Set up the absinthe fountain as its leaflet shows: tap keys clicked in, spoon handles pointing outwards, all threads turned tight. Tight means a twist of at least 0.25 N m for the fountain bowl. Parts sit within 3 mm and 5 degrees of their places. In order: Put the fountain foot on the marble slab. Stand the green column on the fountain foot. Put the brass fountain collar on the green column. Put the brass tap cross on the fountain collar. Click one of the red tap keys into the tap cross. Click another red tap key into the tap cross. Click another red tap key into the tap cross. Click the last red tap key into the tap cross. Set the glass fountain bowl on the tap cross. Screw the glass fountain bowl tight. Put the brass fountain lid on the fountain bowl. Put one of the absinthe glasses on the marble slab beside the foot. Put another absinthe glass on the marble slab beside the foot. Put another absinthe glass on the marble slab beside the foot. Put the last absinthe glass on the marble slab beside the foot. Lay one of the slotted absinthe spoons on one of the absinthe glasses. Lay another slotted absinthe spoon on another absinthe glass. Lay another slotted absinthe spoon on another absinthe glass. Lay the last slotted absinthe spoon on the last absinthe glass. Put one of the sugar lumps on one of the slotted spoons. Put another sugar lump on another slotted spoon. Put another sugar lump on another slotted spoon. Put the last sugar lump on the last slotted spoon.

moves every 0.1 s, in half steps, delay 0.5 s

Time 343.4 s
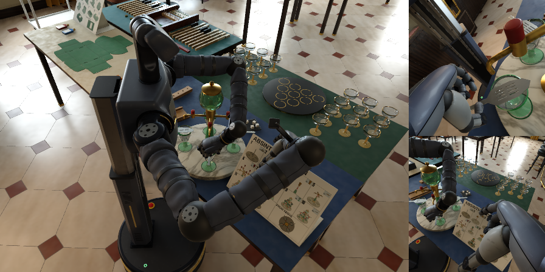C543 R551661408457587525550500587072t515487623i516605624m506544575r490541566l478539559e498654344 L507747483495600509600504501013t517473607i518434608m506456574r490460566l478461560e535671547

L521372512504448504500e466430560
L521374512504448504500e460430559
L519376512504448504500e456436555
L519376512504448504500e453438549
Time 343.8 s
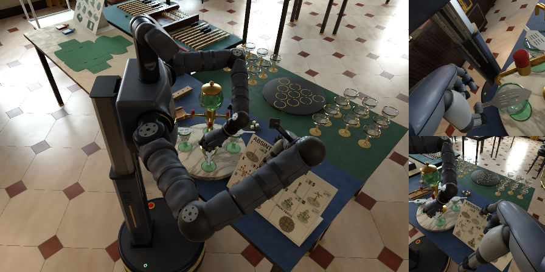C543 R551662408457587525550500587072t515488623i516605624m506543574r490541566l478539559e497653344 L510735484494599509598504519013t517473607i518434608m506456574r490460566l478461560e534662554

L520374514504448504500e450440544
L522374514504448504500e450446538
L522376514504450504500e457466533
L520376514503450506500e467484530
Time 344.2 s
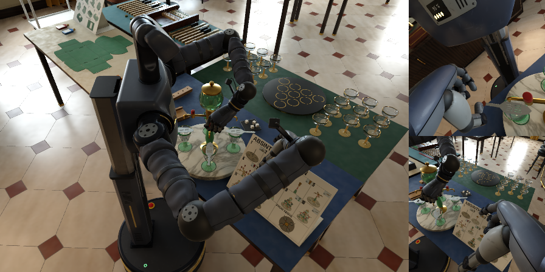C543 R551661408457587525550500587072t515488623i516605624m506543574r490541566l478539559e497654344 L514708487490599509584504554013t517473607i518434608m506456574r490460566l478461560e527647568

L522376514503448506500e468478524
L522376514503448506500e471474515
L520376514502450504500
L520378514500450504500
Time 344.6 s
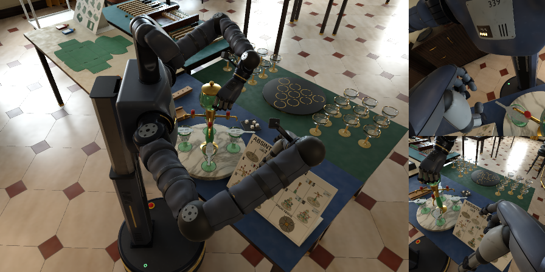C543 R551661408457587525550500587072t515488623i516605624m506543574r490541566l478539559e497654344 L519677490484598507553503585013t517473607i518434608m506456574r490460566l478461560e514632579

L518388516501450506500e478468498
L515420525501458508500
L510462537501470508500
L504518552499482508500
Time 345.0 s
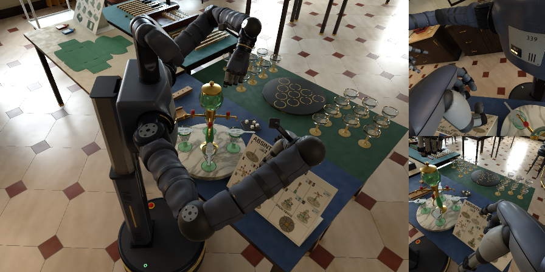C543 R551661408457587525550500587072t515488623i516605624m506543574r490541566l478539559e497653344 L523653492479598502522503598013t517473607i518434608m506456574r490460566l478461560e509629583

L499564566499492510500
L500590576499496512500e462562560
L503596580499496512500e454564559
L507592580497492512500e451566554
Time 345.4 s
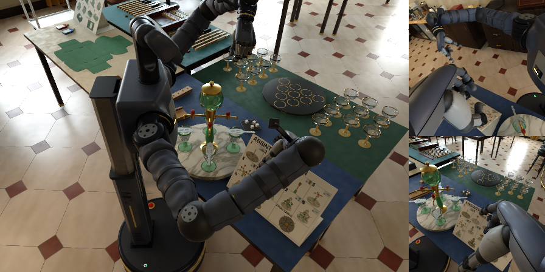C543 R551661408457587525550500587072t515488623i516605624m506543574r490541566l478539559e497654344 L526630496475597494486503599013t517473607i518434608m506456574r490460566l478461560e503622584

L513582579497484512500e449560546
L522562578499470510500
L530540575499458508500
L538520570497446508500
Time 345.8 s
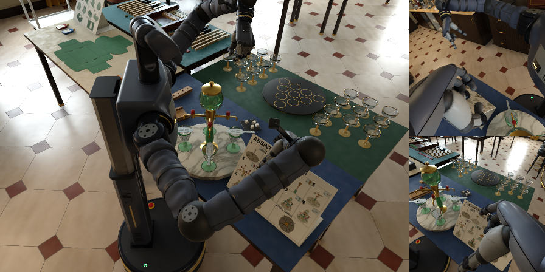C543 R551661408457587525550500587072t515488623i516605624m506543574r490541566l478539559e497654344 L526641509469595491477502597013t517473607i518434608m506456574r490460566l478461560e497631594

L542508568497436506500
L544504568497432506500
L541502564494436505500
L534502553494448503500
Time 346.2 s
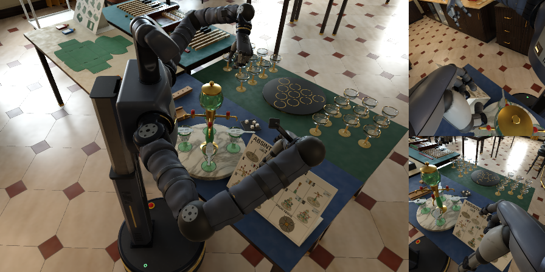C543 R551661408457587525550500587072t515488623i516605624m506543574r490541566l478539559e497654344 L529658526462591484464501593013t517473607i518434608m506456574r490460566l478461560e485644605

L524500538496462502500
L512500519500478502500
hold
hold
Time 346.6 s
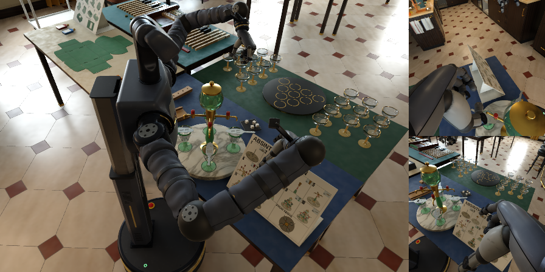C543 R551661408457587525550500587072t515488623i516605624m506543574r490541566l478539559e497654344 L538661540468588466427500568013t517473607i518434608m506456574r490460566l478461560e473651610

hold
hold
B500500502
B500500508
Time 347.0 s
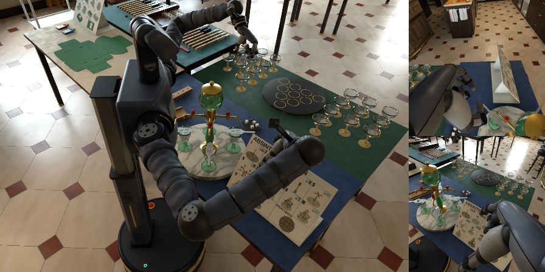C543 R551661408457587525550500587072t515488623i516605624m506543574r490541566l478539559e497654344 L544661549478586455410500543013t517473607i518434608m506456574r490460566l478461560e467654611

B500500519
R500500502 L498500502 B501500532
B501500543
B500500554
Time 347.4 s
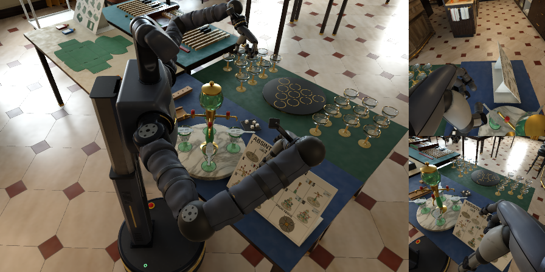C543 R551661408457587525550500587072t515488623i516605624m506543574r490541566l478539559e497654344 L544661549478587455410500543013t517473607i518434608m506456574r490460566l478461560e467654611

R500500504 L498500504 B500500562
B500500568
R498498500 B501500573
B501500576
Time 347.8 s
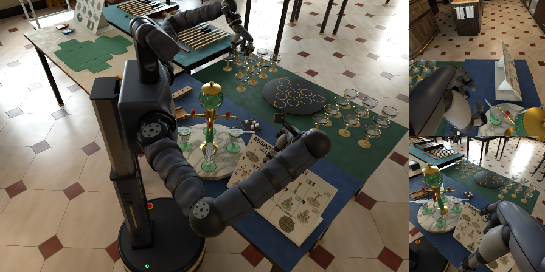C543 R556661416455587522544500590072t515488623i516605624m506543574r490541566l478539559e504654347 L539661555481587454407499537013t517473607i518434608m506456574r490460566l478461560e460654612

B501500577
R500500502 B501500577
L498500500 B501500574
B501500570
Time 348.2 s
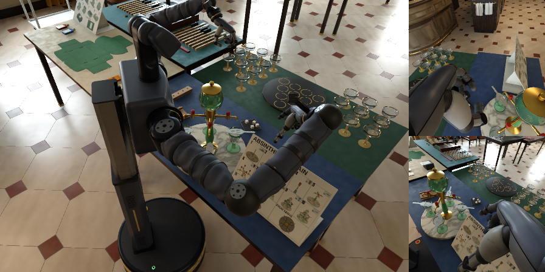C543 R564662439452587513526500597072t515488623i516605624m506543574r490541566l478539559e526654361 L520661573490587451402500518013t517473607i518434608m506456574r490460566l478461560e434654613

B501500563
B501499555
B501499545
R502500496 L502500498 B501499534
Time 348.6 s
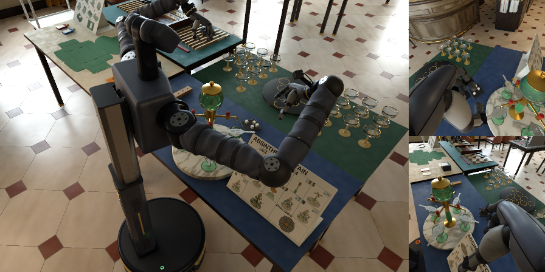C543 R569661469450587502503500600072t515488623i516605624m506543574r490541566l478539559e549654383 L495661589502587450400500495013t517473607i518434608m506456574r490460566l478461560e402654608

B501499522
L504500498 B501499511
R502500496 B502499508
B502499517
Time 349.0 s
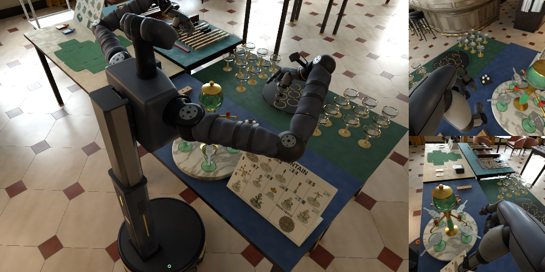C543 R567661492451587492485500599072t515488623i516605624m506543574r490541566l478539559e564654406 L473661597511587451403500477013t517473607i518434608m506456574r490460566l478461560e376654598

B503499533
R496500504 L496500502 B504499548
L492500505500500498500 B505500559
R497500506 B506500568
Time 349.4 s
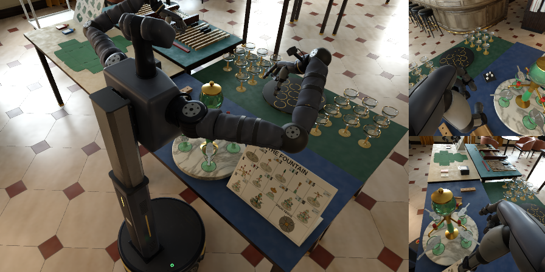C543 R566661499451587489479500598072t515488623i516605624m506543574r490541566l478539559e569654415 L466661599514587452404500472013t517473607i518434608m506456574r490460566l478461560e368654593

R498500502 B507500573
R500500500 B507500576
B506500575
B506500571
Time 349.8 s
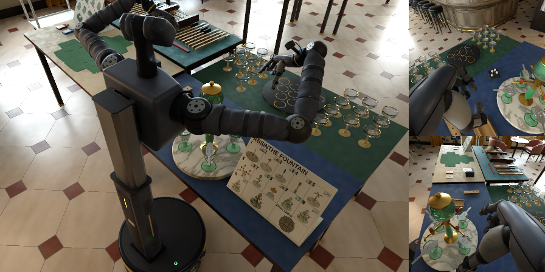C543 R563661513452587485469500595072t515488623i516605624m506543574r490541566l478539559e574654427 L454661601519587454408499462013t517473607i518434608m506456574r490460566l478461560e359654588

B506500563
B505499552
B504499539
R504500496 B503499525
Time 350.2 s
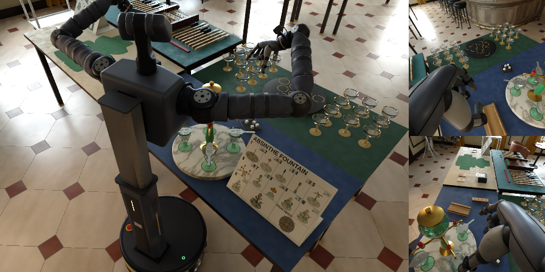C543 R554662541457587475449500586072t515488623i516605624m506543574r490541566l478539559e582654458 L428661604528587459418500443013t517473607i518434608m506456574r490460566l478461560e338654570

L506498497
R504500496
L504500500
hold
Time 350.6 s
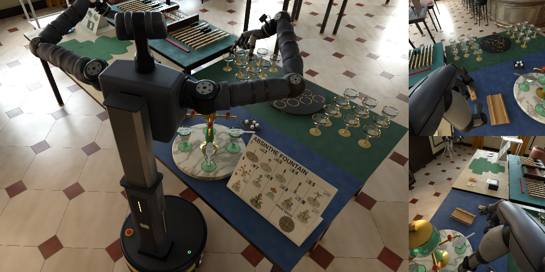C543 R540661562462587467434500575072t515488623i516605624m506543574r490541566l478539559e584654490 L405661601536587465430500429013t517473607i518434608m506456574r490460566l478461560e321654548

hold
hold
hold
hold
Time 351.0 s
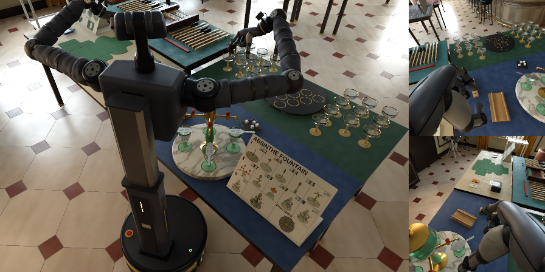C543 R539661564463587466433500574072t515488623i516605624m506543574r490541566l478539559e583654493 L403661600536587466431500428013t517473607i518434608m506456574r490460566l478461560e320654546

B500500500
hold
hold
hold
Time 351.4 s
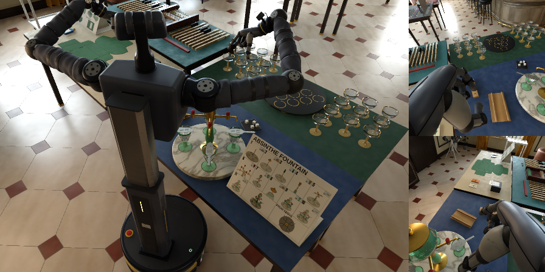C543 R539661564463587467433500574072t515488623i516605624m506543574r490541566l478539559e584654492 L404661600536587466431500428013t517473607i518434608m506456574r490460566l478461560e320654547

hold
hold
hold
hold
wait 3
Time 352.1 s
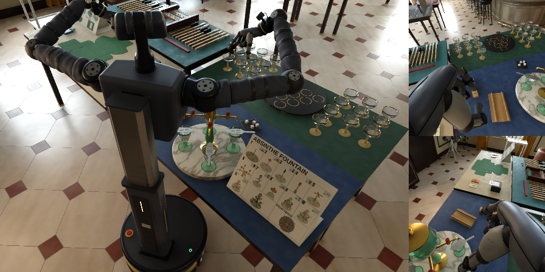C543 R539661564463587467433500574072t515488623i516605624m506543574r490541566l478539559e584654492 L404661600536587466431500428013t517473607i518434608m506456574r490460566l478461560e320654547

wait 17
R510528503500504500500t500506502i499488502
R521558508500508500500t500512502i499482502
R533588510500510500500t500511501i500484501
R542608514500514500500t500511500i500488500
R544618515500516500500t500509499i500489500
R544620515500516500500t500510500i500488500
R544620513500516500500t500511500i500488500e502520484
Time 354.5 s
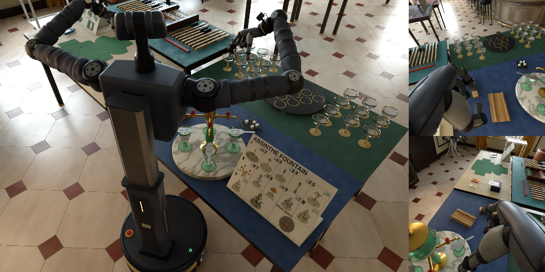C543 R540664564463587467434500575069t515489623i515603624m506543574r490541566l478539559e584654491 L404661600536587466431500428013t517473607i518434608m506456574r490460566l478461560e320654547

R544618513502516500500t500511500i500493500e501516490
R544618513502516498500t500510500i500495500
R544618515500516498500t500509500i500496500
R542620516500514500500t500502500i500498500
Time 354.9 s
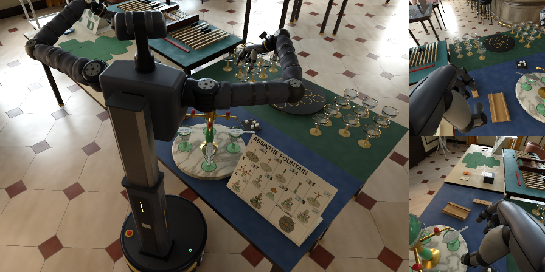C543 R548685567459586470441500581044t515504625i515583625m506543574r490541566l478539559e585661486 L404661600536587466431500428013t517473607i518434608m506456574r490460566l478461560e320654547

R544618513502516500500t500503499i500493499m500500499r500500499l501500499
R545618511502516498500t500503500i500498500m500501500r500499500l501500500
R545618511500516498500t500505500e491536531
R545618511500516500500m500500501e486542536
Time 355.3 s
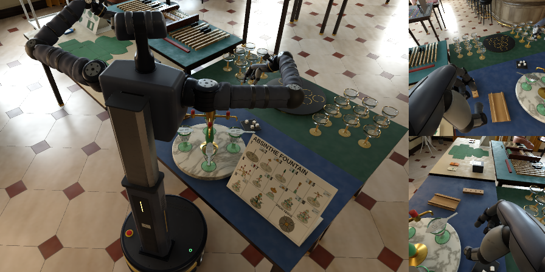C543 R557711570456586475451500587026t515516625i515572626m506543574r490541566l478539559e585665484 L404661600536587466431500428013t517473607i518434608m506456574r490460566l478461560e320654547

R547616511502516498500t500503499i500496499e482558538
R545616509502516498500t500501500i500501500e474578535
R539610508500516498500i500501500e466588536
R518594502500512500500e465574526
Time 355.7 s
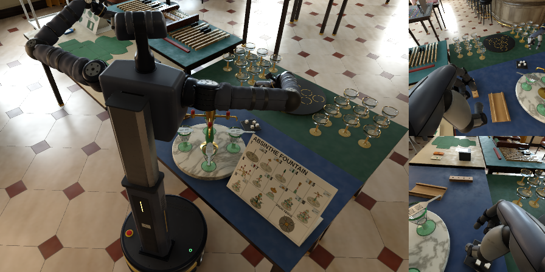C543 R568741574453586481463500593018t515522624i515567625m506544574r490540565l479539559e583675491 L404661600536587466431500428013t517473607i518434608m506456574r490460566l478461560e320654547

R496572498e471554515
R490538497500502498500e486528503
hold
R500498500
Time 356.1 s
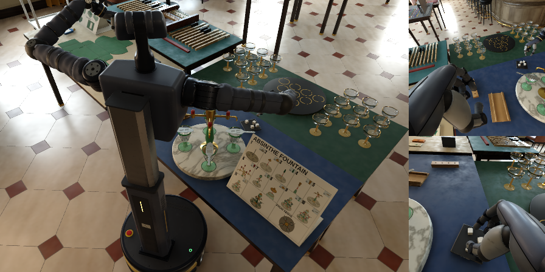C543 R577763576452587486472500596014t515526624i515566625m506543574r490540566l479539559e580686497 L404661600536587466431500428013t517473607i518434608m506456574r490460566l478461560e320654547

hold
R500500502
hold
R492510501500498500500
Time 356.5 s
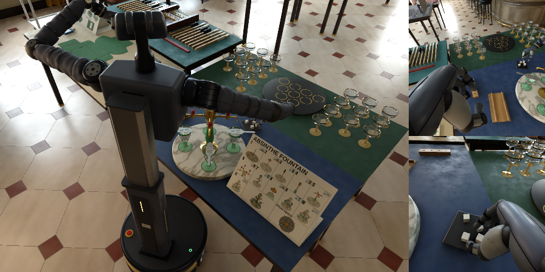C543 R578779576451586489478500597015t515525624i515568625m506543574r490540566l479539559e574698501 L404661600536587466431500428013t517473607i518434608m506456574r490460566l478461560e320654547

R482528498502494500500
R477536496502492500500
R482530498
R490520499t500505500i500495500
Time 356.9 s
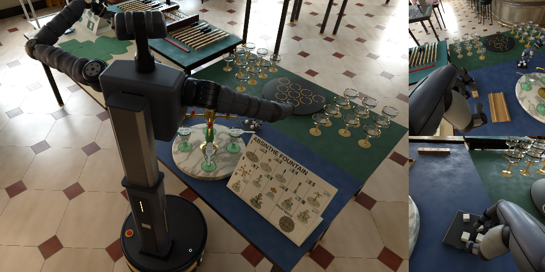C543 R578779576451587489478500598015t515525624i515568625m506543574r490540566l479539559e574698501 L404661600536587466431500428013t517473607i518434608m506456574r490460566l478461560e320654547

R494510499
R498504498t500505500i500495500
Rt500504500i500495500
Rt499504500i500495500
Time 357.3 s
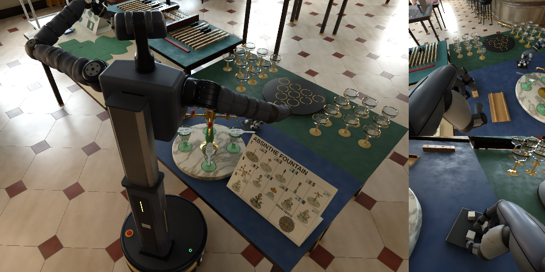C543 R575784575452587488474499597015t515525624i515568625m506543574r490540566l479539559e572701503 L404661600536587466431500428013t517473607i518434608m506456574r490460566l478461560e320654547

Rt499504500i500495500
Rt499501500i500498500
Rt500505498i501494498m500500499
Rt501509497i502490497m500500497r500500497l500500498
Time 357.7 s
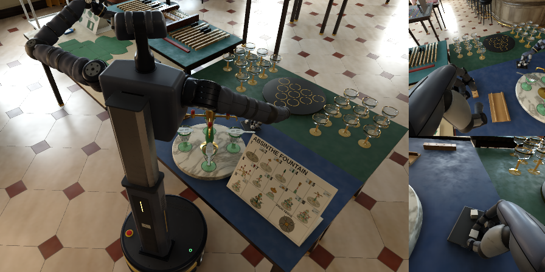C543 R573786575452587488474500597008t515530624i516563626m506543574r490540566l479539559e570703504 L404661600536587466431500428013t517473607i518434608m506456574r490460566l478461560e320654547

Rt501508497i502492497
R500496500t500505499i500496499m500500497r500500497l501500497
R500486500m500500497r500500497l501500497
R500474500m500500497
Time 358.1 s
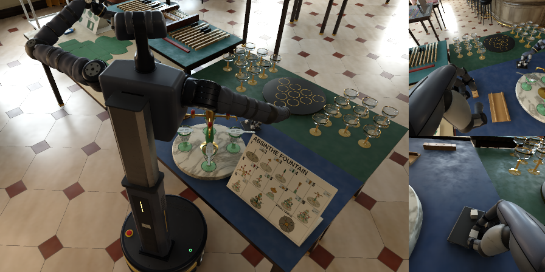C543 R573786575452587488474500597005t515532625i515560626m506543574r490540566l479539559e570703503 L404661600536587466431500428013t517473607i518434608m506456574r490460566l478461560e320654547

R500460500t501505499i501495498m500500497r500501498l500501498
R500464498
R500482498
hold
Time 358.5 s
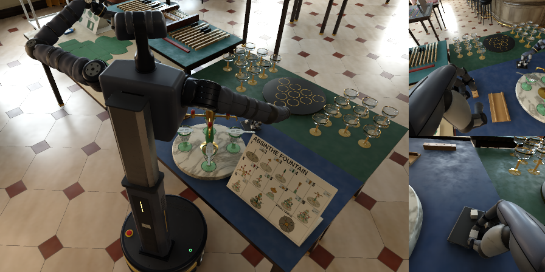C543 R574786575452587487474500597004t515532624i516559626m506544571r490540563l479539557e571703503 L404661600536587466431500428013t517473607i518434608m506456574r490460566l478461560e320654547

hold
hold
hold
R476482499500486500500
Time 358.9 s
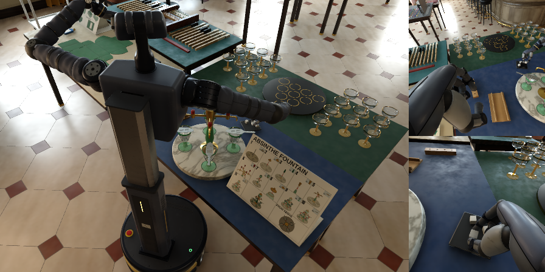C543 R573779575452587488474500597004t515532624i516559625m506544568r490540560l479540554e574698499 L404661600536587466431500428013t517473607i518434608m506456574r490460566l478461560e320654547

R450464499500468500500
R423446498500452500500e512468515
R403434496498442500500t501506498m500500499r499501499l500501499e508468519
R395428493498438500500t501508498i501494498m500501498e505472524
R392430491500438500500t501509498i501492498m500500497r500501498l500501498e499478532
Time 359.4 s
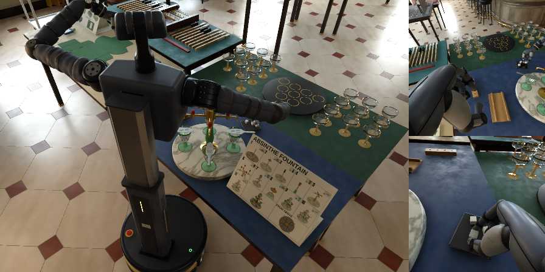C543 R574779575452587488474500597004t515532624i516559625m506544568r490541560l479540554e574698499 L404661600536587466431500428013t517473607i518434608m506456574r490460566l478461560e320654547

R390434488500436500500t501509497i501491497m500500497r500501498e494482539
R388436486498436502500t501510497i501490497m500501497r500501498l500501498e487486550
R386440484498436502500i502489497r500501498
R385446482500436500500
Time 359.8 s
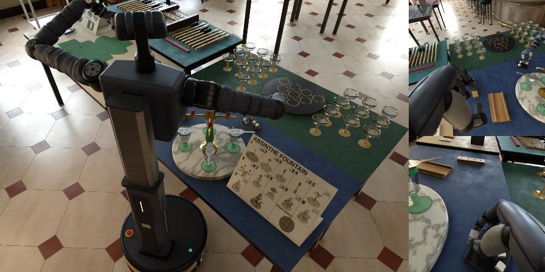C543 R556766574460587470440500580004t516532624i516559625m506544567r490541560l479540554e577691502 L404661600536587466431500428013t517473607i518434608m506456574r490460566l478461560e320654547

R389458474500442500500r500501499
R400474469498452500500
R436498469498470500500t501509498i501491497
R471516473500488502500t501508498i501492497e495504507
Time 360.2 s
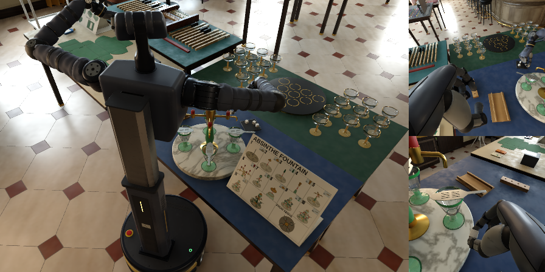C543 R533752571478587456410500544004t516533624i516559625m506545563r490542557l478542552e574688512 L404661600536587466431500428013t517473607i518434608m506456574r490460566l478461560e320654547

R492518483500498502500t501507498i501493497e502502496
Rt500505499i500496499m500499501r500500501l501499501
Ri500496499m500499502r500499502
R500500500500500500500m500499503l501499502
